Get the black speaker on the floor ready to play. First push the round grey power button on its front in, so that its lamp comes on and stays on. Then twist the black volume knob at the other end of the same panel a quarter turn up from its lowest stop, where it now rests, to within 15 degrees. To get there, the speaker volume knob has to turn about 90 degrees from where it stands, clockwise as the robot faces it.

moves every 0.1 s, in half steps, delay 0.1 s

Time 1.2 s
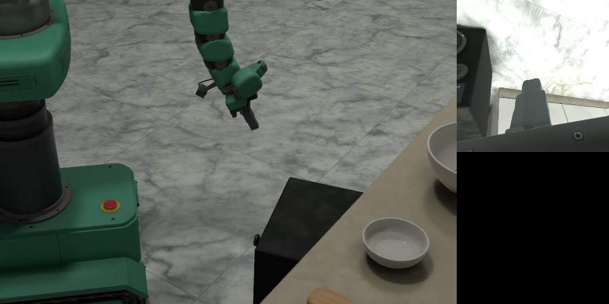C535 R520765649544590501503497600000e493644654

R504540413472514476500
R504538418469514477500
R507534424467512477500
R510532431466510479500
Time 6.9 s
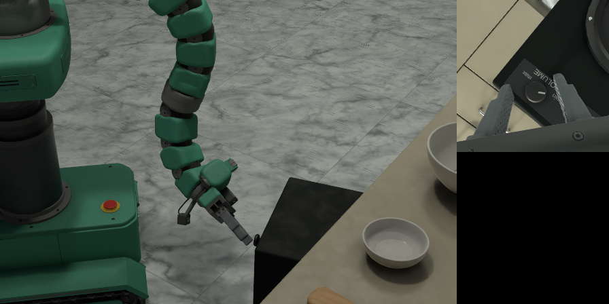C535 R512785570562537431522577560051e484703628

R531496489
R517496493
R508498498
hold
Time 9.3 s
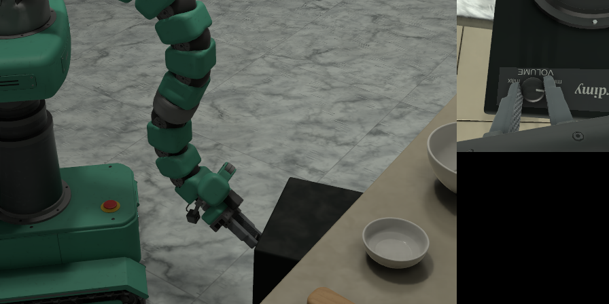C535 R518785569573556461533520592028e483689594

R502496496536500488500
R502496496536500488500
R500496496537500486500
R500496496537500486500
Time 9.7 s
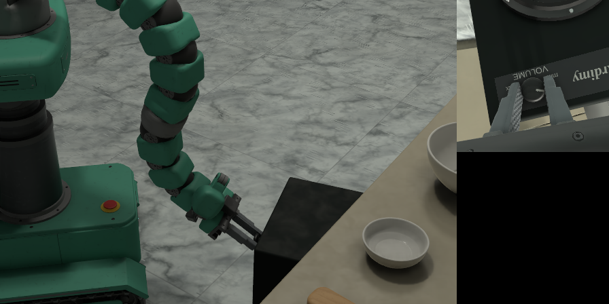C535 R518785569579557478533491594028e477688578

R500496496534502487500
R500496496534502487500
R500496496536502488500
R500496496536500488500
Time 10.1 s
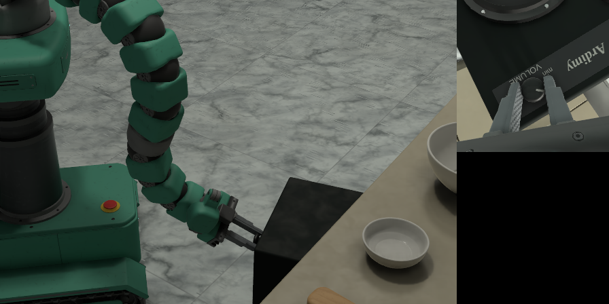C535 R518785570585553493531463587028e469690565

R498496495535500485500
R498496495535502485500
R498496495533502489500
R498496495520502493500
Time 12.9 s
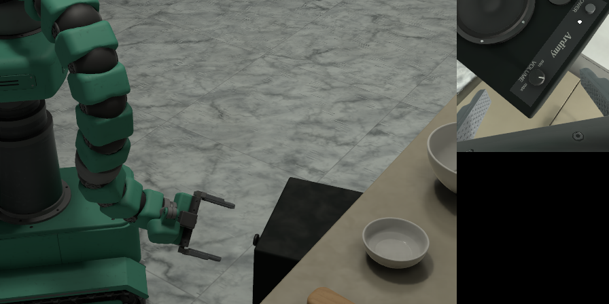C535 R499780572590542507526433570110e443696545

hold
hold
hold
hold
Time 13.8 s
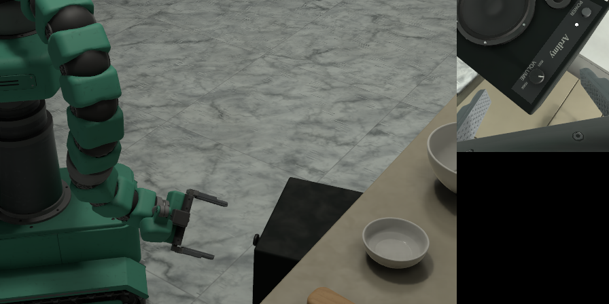C535 R497780572590542508525433569110e440696544

done
